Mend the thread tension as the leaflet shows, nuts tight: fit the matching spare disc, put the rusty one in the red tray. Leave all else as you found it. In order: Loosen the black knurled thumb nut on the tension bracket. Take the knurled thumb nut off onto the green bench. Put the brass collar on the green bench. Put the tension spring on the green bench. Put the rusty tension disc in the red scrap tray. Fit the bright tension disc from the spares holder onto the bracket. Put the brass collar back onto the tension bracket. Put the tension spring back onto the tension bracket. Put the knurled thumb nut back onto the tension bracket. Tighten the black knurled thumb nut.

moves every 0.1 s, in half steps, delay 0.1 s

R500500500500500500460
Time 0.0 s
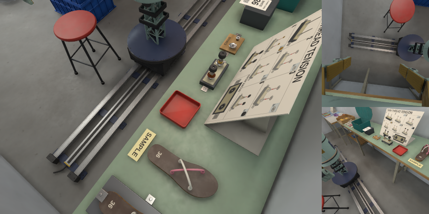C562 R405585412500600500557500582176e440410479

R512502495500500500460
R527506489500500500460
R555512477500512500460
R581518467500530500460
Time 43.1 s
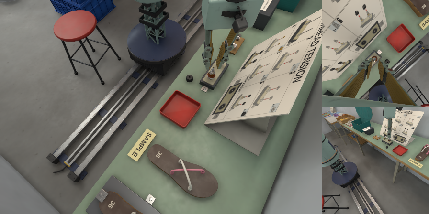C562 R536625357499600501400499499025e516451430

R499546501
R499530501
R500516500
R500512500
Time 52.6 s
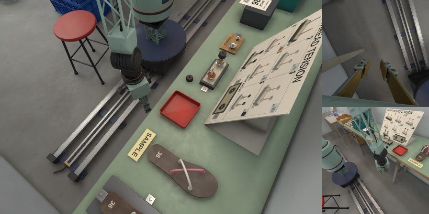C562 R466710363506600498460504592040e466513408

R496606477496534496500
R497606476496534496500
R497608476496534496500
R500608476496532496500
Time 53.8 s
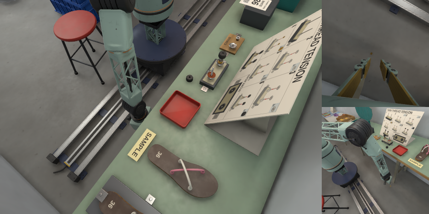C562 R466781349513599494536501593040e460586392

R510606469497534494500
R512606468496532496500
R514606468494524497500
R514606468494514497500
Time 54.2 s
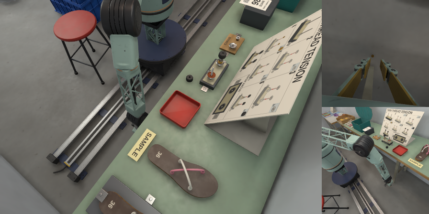C562 R468804344514599493555499583040e461611394

R514598471
R514586474
R514566479
R511548482
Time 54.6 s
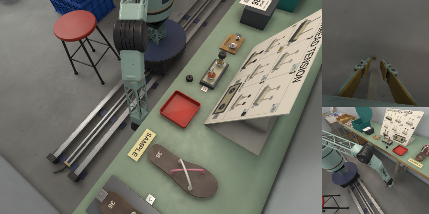C562 R470822340514599493557498582040e463633400

R509534486
R506524489
R503518494
R500510494
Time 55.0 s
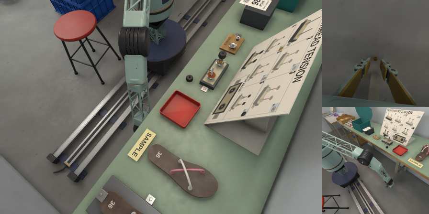C562 R471828338514599491557499582040e464641402

hold
hold
hold
R503516497500500500494
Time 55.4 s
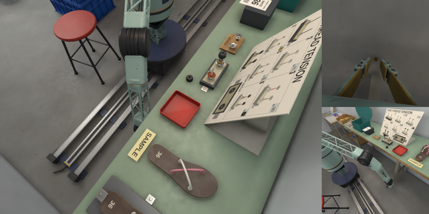C562 R471828338514598490557500582040e464641402

R504530496
R504536499
R500526497
R500522500
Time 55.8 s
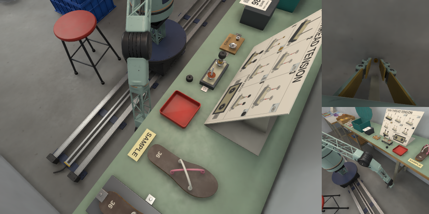C562 R471834337514599491557499582034e465650406

R500518500
R500514500
R500510497
R500508497499500501500
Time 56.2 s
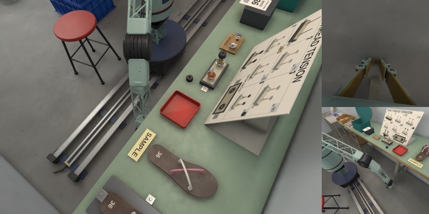C562 R471837337514599491557500582034e465653407

hold
hold
R501506499
R500502500499500499490
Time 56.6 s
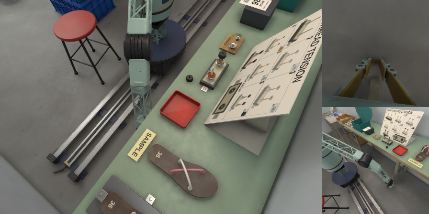C562 R471837337514599491557500582034e466653407

R499502499499500499490
R499502499497500500490
R500502497499500501500
R501502499500500500487
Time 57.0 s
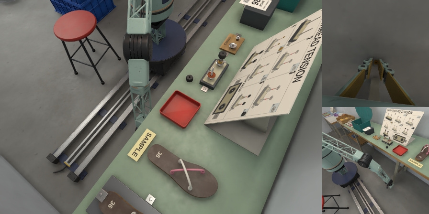C562 R471837337514598490557500582024e465653407

hold
hold
hold
hold
R500500500500500500490
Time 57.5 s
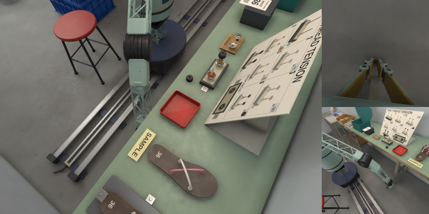C562 R472837337514598490557500582017e465653407

hold
hold
R500482500
R499458501
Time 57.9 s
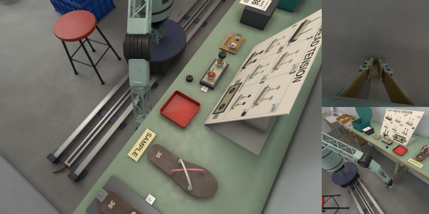C562 R472836337514598490557500582017e465651407

R497428506
R495410512
R493396519
R491392529
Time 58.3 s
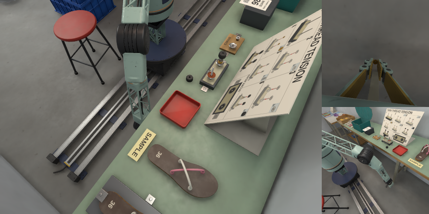C562 R470821339514598487557503582017e464634400

R491394535
R492396536
R494396538
R494394538
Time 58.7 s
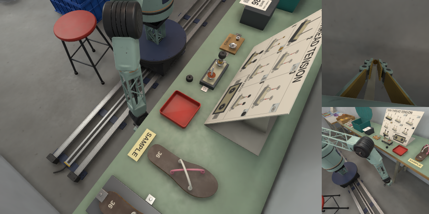C562 R467796346513598488557503582017e460601393

R498392537
R502394538
R505396538
R507394537
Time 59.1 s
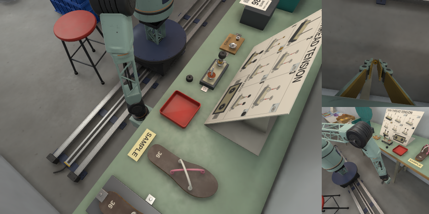C562 R467774352513598488557502582017e459577392

R510394534504500499500
R512394535
R515396535
R518396535
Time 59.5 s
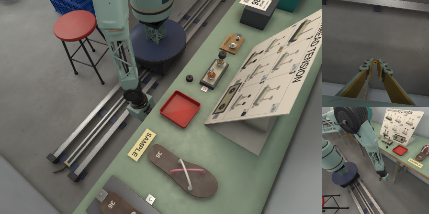C562 R468751357513598488558502582017e460553395

R520396534
R520394534
R521396532
R520398531
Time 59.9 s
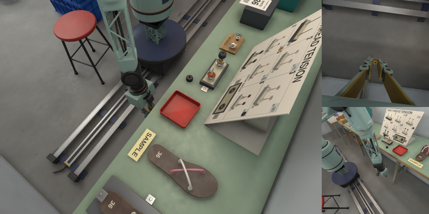C562 R472729363513598488558502582017e463531400

R520398531
R520396531
R520396531
R518398529
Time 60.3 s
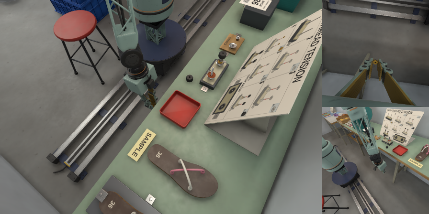C562 R475709367513598488558502582017e466515407

R518402526
R518408526
R514424522
R511444515
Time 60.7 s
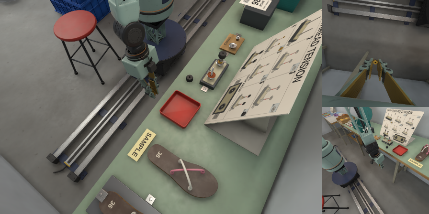C562 R478688372513598488558502582017e469495417

R508464509
R505480506
R503490503
hold
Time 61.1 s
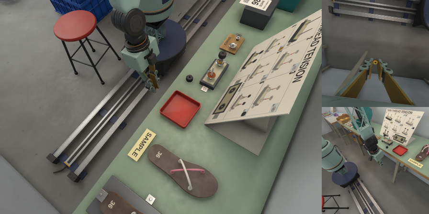C562 R479681374514598490557501582017e470487423

R500500500
hold
R500496500
R504480504
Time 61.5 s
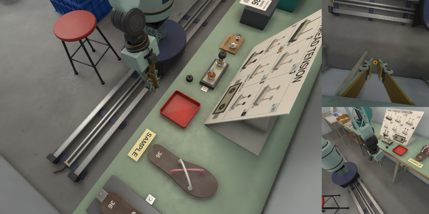C562 R479681374514598490557500582017e470487423

R508458509
R513430515
R519410518
R521396524
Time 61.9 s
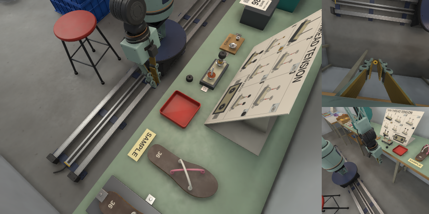C562 R481670376514598489558501582017e472480428

R524394524
R526392523
R529394520
R542400513
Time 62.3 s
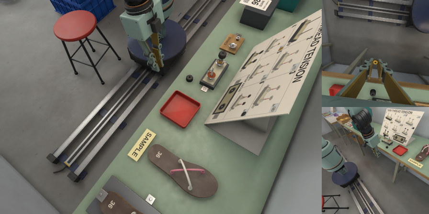C562 R487645382514598488558502582017e477459449

R559410506
R580432493
R594454482
R605480473
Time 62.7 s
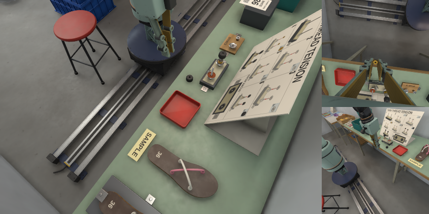C562 R500630381513599489558501582017e483451458

R608498467
R601524468
R586542473
R556560482
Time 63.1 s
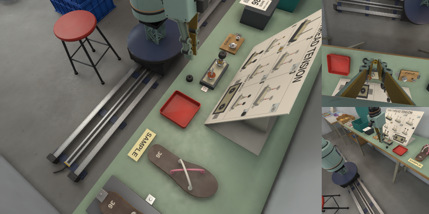C562 R521632375512599491557500582017e496454456

R529566490
R509560498
R503544500
R500526500
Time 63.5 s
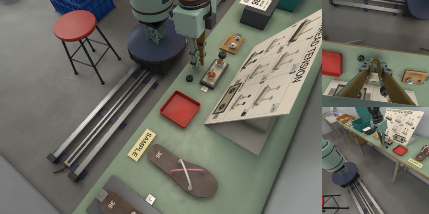C562 R527644374514599490557500582017e501462447

R500518500500500500515
hold
hold
hold
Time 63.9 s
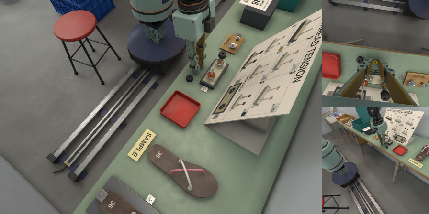C562 R527647373514599490557500582031e502464445

hold
hold
R500502500
R500492500e499490499
R500478500e500474497
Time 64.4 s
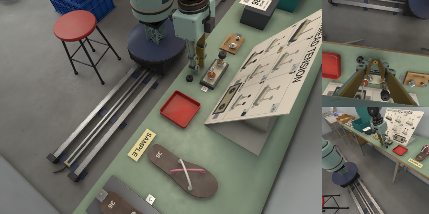C562 R527646373514599490557500582031e502464445

R500460500e500460500
R500450500e500452506
R500446500e498452507
R500452500e498454504
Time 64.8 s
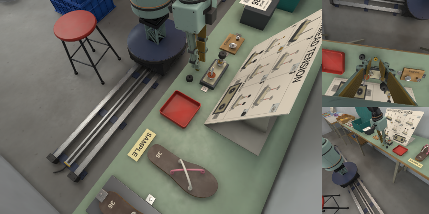C562 R527638373514599490557500582032e502457445

R500458500e500458500
R500462500e500460497
R500460500e500460497
R500460500e501458499
